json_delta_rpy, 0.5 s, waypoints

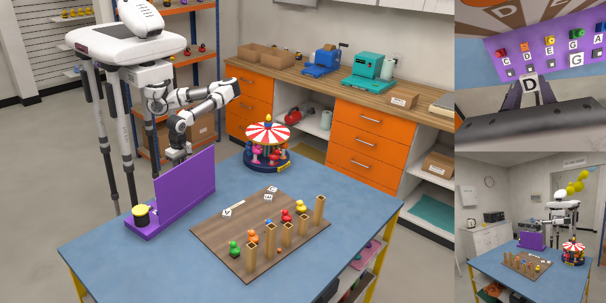R 572 -143 978, -1 0 -100, 11 -99 0, 33. Base. Camera 1635 -889 1846, -61 60 -52, 70 72 0

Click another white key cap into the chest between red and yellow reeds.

{"arm": {"position": {"x": -0.6, "y": -0.5, "z": -60.9}, "rotation": {"roll": -0.2, "pitch": -0.2, "yaw": 0.0}, "grip": 0.20}, "base": {"forward": 0.2, "left": 0.2, "turn_left": 0.0}}
